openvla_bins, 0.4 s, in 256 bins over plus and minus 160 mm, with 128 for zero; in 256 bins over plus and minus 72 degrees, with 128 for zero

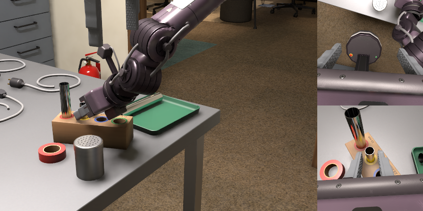R -166 14 1011, -63 34 70, 63 -31 71, 29. L -70 -123 724, 0 92 39, 41 -35 84, 110. Camera 482, 0 -92 -39

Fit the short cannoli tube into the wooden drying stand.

143 111 108 128 128 128 67 128 128 128 128 128 128 255
